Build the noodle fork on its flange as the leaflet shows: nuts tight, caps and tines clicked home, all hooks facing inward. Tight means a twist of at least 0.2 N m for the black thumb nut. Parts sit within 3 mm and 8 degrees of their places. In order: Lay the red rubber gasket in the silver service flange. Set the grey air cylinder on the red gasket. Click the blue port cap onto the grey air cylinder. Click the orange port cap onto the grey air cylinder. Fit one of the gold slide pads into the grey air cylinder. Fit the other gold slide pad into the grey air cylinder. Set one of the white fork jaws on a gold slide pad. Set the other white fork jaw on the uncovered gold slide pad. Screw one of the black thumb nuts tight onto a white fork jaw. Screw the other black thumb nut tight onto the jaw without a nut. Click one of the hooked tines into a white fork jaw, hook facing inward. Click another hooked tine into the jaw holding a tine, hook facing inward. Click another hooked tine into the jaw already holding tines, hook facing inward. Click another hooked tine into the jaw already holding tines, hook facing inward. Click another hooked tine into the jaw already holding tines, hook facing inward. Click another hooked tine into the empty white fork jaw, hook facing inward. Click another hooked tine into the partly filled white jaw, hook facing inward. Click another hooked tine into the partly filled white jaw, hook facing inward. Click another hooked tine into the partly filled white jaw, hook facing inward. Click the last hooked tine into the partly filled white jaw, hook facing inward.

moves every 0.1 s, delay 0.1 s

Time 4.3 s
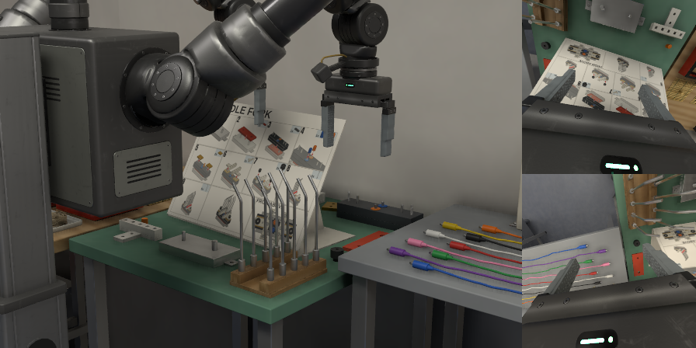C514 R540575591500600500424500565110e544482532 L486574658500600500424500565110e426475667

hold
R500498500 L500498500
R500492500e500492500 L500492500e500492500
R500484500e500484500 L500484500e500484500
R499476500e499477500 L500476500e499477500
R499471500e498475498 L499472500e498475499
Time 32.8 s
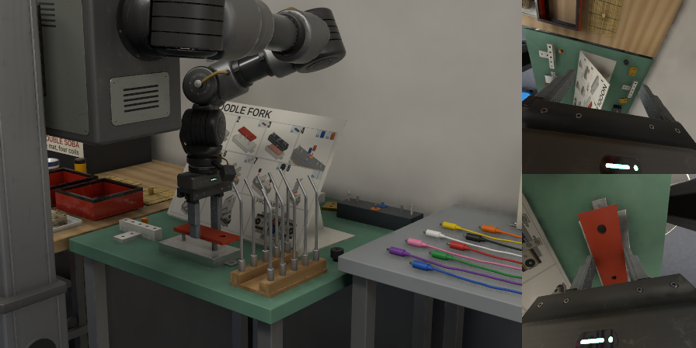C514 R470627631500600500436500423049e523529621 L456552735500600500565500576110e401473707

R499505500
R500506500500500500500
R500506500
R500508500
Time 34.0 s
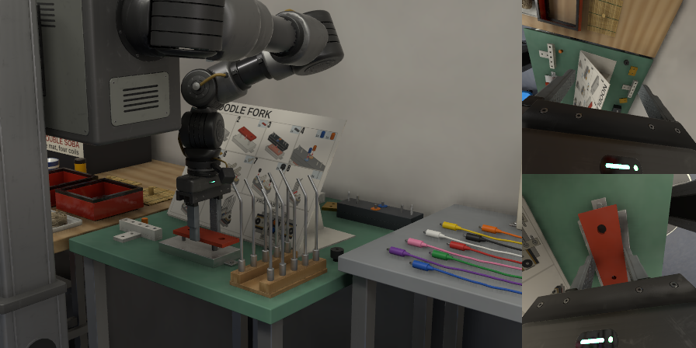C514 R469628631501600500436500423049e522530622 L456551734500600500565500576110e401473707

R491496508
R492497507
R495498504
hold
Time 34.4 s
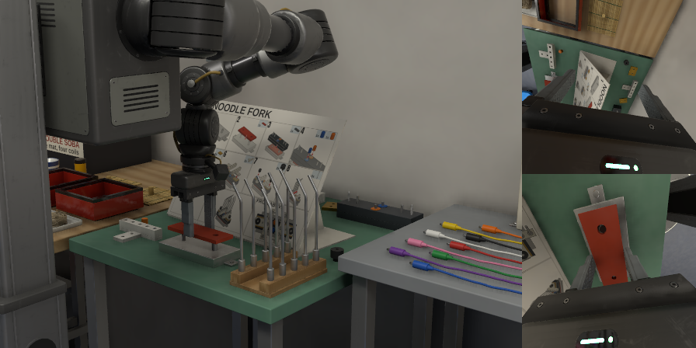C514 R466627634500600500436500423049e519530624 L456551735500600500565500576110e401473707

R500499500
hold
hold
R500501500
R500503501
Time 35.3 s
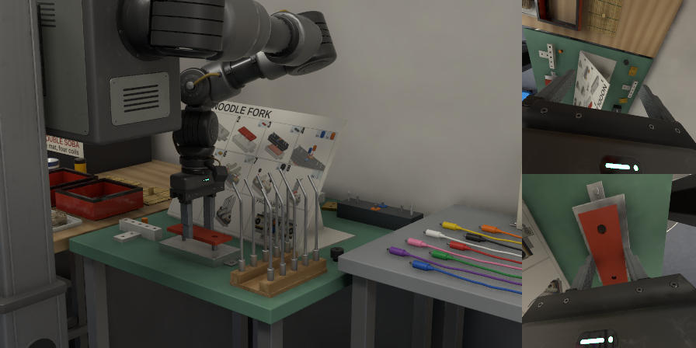C514 R466629634500600500436500423049e519531624 L456551734500600500565500576110e401473707

R501506500
R501506500
R501506500
R500506500
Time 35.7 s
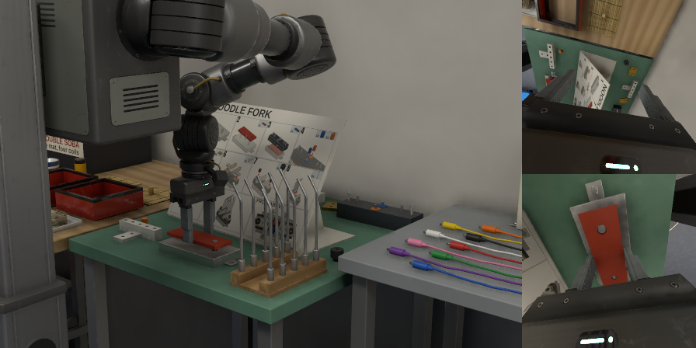C514 R466631634500600500436500423049e519533623 L456551734500600500565500576110e401473707

R500506500
R500505501
R500504500
hold
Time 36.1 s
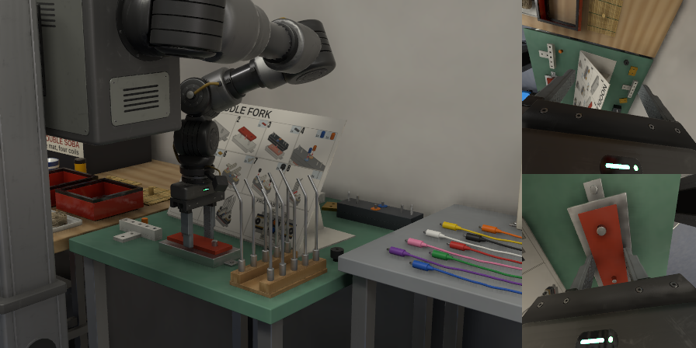C514 R466633634500600500436500423049e518535623 L456552734500600500565500576110e401473707

hold
hold
R500500500500500500500
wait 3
R500500500500500500515
hold
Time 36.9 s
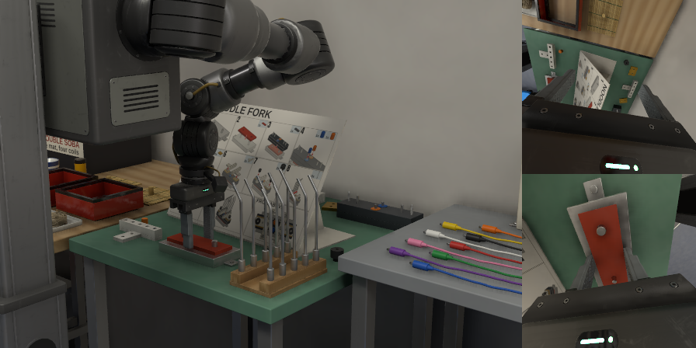C514 R466633634500600500436500423049e518535623 L456551734500600500565500576110e401473707

hold
hold
R500499500
R500492500
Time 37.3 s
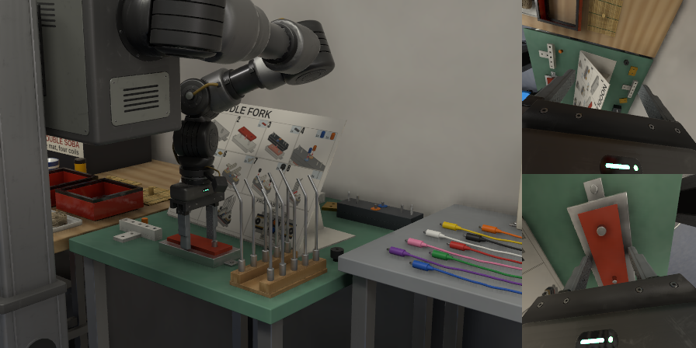C514 R466633634500600500436500423064e518535623 L456552734500600500565500576110e401473707

R500482500500500501500
R500472500
R501466499499501500508
R508456499500504500500
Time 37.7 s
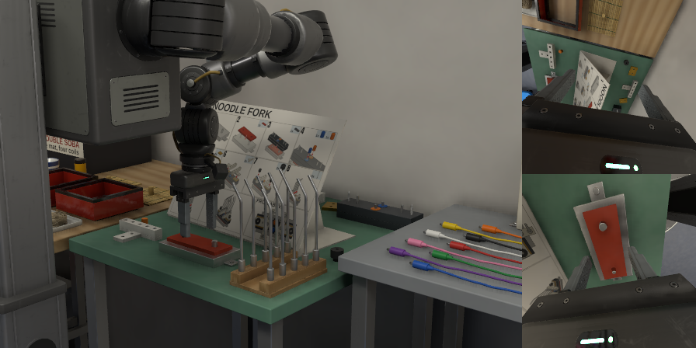C514 R466623634500600500435500424064e520528624 L456552734500600500565500576110e401473707

R517447499500506500500e514444495 Le501500500
R531447499500506500500e524436485
R544453498499506500500
R554462497499507500500
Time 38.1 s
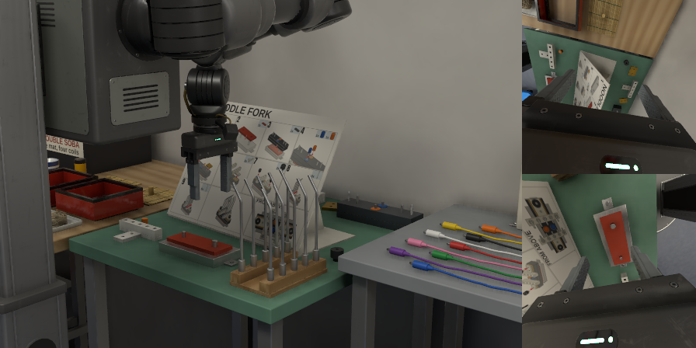C514 R477603634500600500429500429072e529506618 L456551735500600500565500576110e401473708

R561470497500506500500
R564476497500506500500
R566477498500506500500
R566479497500506500500e530483453
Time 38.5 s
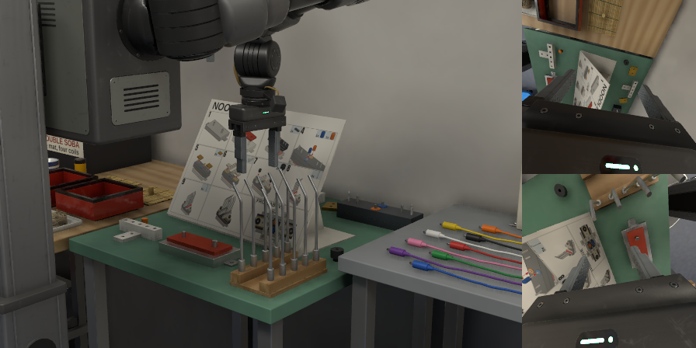C514 R503592633500600500423500436072e546497599 L456552734500600500565500576110e401473708

R567479496500506500500e526483453
R567481493500506500500e521486456
R566483489500506500500
R567486485500506499500
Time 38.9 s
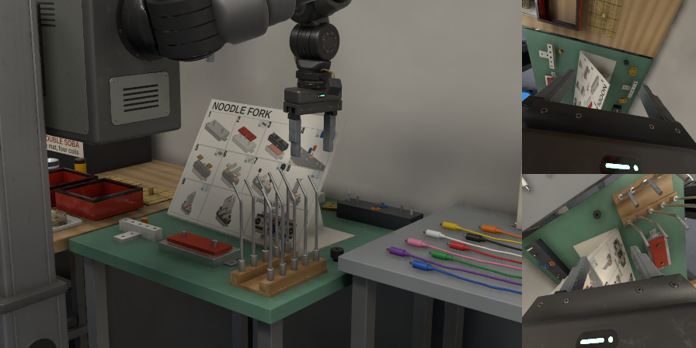C514 R530584631499600500418499442072e556491580 L456551734500600500565500576110e400473708

R566489480500506499500
R565492475500506499500
R563496471500506500500e510499462
R562503469500506500500
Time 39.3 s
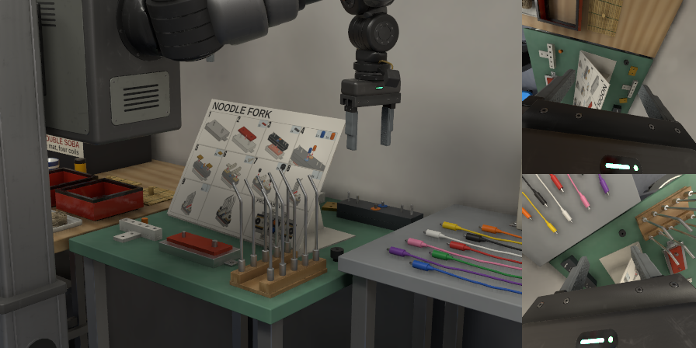C514 R557580621499600500414499449072e561491564 L456552734500600500565500576110e400473708

R562509469500506499500
R559520472499507499500
R557529475500507499500
R553539479500507499500
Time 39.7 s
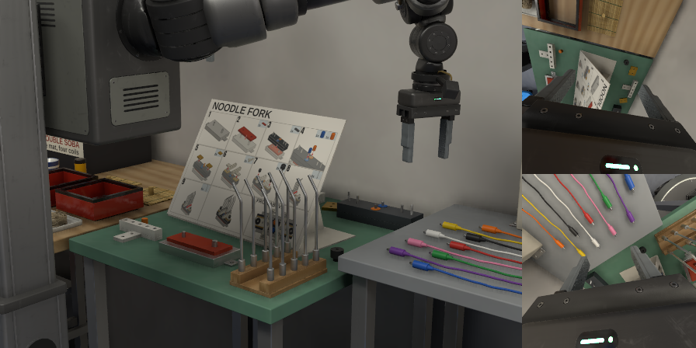C514 R581587609499600500409499458072e564496555 L456551734500600500565500576110e400473708

R549545483500506499500
R542547488500505499500
R534545492500505499500
R525536495500504499500
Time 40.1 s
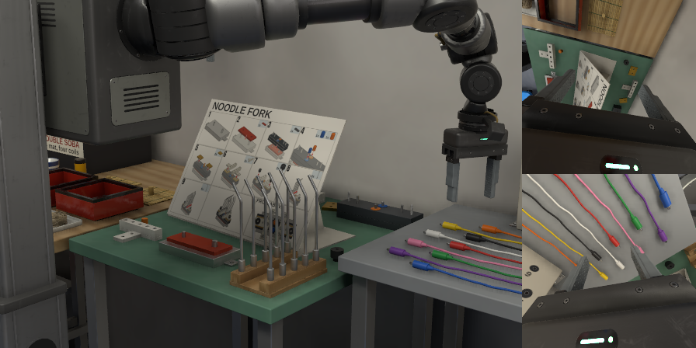C514 R599605604499600500406499465072e566509559 L456551734500600500565500576110e400473708

R517527497500503499500
R509514500e498516506
R503506500
hold
